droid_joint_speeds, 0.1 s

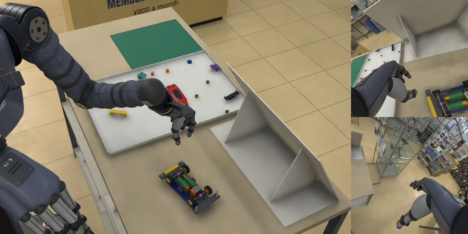R joints 112 52 -75 118 84 -97 64, 472 -189 468, 0 0 -100, 100 0 0, 96, tips 15 -12 123, 21 106 124, 4 106 125, -13 107 122, -28 104 102. L joints 6 22 -1 119 -5 -109 76, 455 356 102, 11 -16 -98, -30 -94 12, 21, tips 15 -22 125, 15 -72 126, 7 -43 72, -10 -39 64, -21 -40 58. Torso joints 734. Base. Camera 789 -418 1010, -30 65 -70, 91 42 0

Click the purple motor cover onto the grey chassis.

[0.00, -0.01, 0.00, 0.00, 0.00, 0.00, 0.01, 0.00, 0.000, 0.000, 0.000, 0.000, 0.000, 0.000, 0.000, 0.000, 0.000, 0.000, 0.000, 0.000, 0.000, 0.000, 0.000, -0.42, 0.18, 0.50, 0.15, 0.03, 0.11, -0.01, 0.78, 0.000, 0.000, 0.000, 0.000, 0.000, 0.000, 0.000, 0.000, 0.000, 0.001, 0.001, 0.014, 0.000, 0.000, 0.000, 0.000, 0.000, 0.000, 0.00]
